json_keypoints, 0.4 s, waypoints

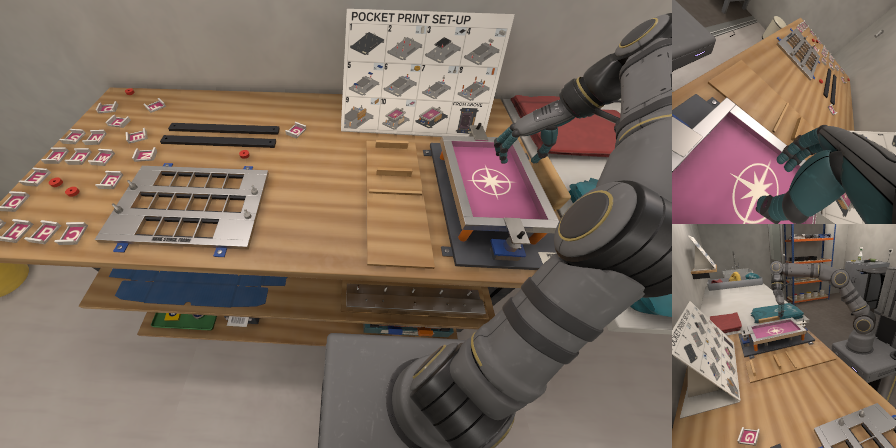R 466 -177 161, 2 -19 -98, 23 96 -18, 40, tips 13 13 104, 17 66 105, 4 66 105. Base. Head 3 54. Camera 13 162 542, 58 3 -81, 5 -100 0
{"arm": {"points": [462.9, -153.4, 278.4, 458.8, -205.4, 166.2, 472.4, -147.9, 155.2], "thumb": [12.8, 13.0, 104.2], "index": [17.4, 65.5, 105.5], "middle": [3.6, 65.9, 105.2]}, "base": [0.0, 0.0, 0.000], "head": [0.051, 0.947]}

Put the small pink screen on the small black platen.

{"arm": {"points": [418.9, -303.2, 281.0, 402.8, -331.5, 161.7, 435.1, -280.9, 160.4], "thumb": [13.0, 13.0, 104.1], "index": [17.3, 65.6, 105.5], "middle": [3.6, 65.9, 105.1]}, "base": [0.1, 0.0, 0.000]}
